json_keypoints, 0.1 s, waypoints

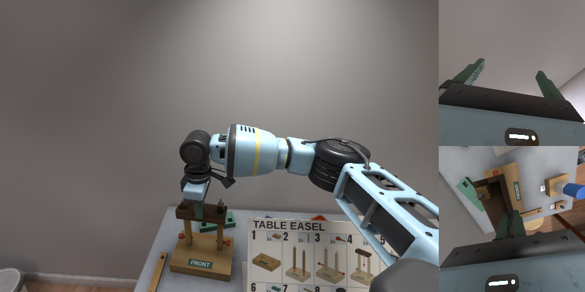R 493 -144 240, -2 2 -100, -84 55 3, 9. L 700 308 776, 99 -16 -2, 14 93 -33, 110. Base. Camera 119 -37 655, 81 -36 -46, -41 -91 0
{"right": {"points": [495.9, -146.3, 359.7, 505.0, -151.4, 239.3, 481.0, -135.7, 240.3]}, "left": {"points": [581.2, 327.3, 778.2, 709.0, 368.7, 754.1, 690.3, 247.6, 797.5]}, "base": [0.0, 0.0, 0.000]}

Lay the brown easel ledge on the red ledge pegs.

{"right": {"points": [495.1, -144.5, 318.6, 500.8, -147.3, 198.4, 484.1, -136.3, 199.0]}, "left": {"points": [580.2, 328.0, 778.5, 708.3, 369.0, 755.2, 688.9, 247.8, 798.1]}, "base": [-0.2, 0.3, 0.000]}
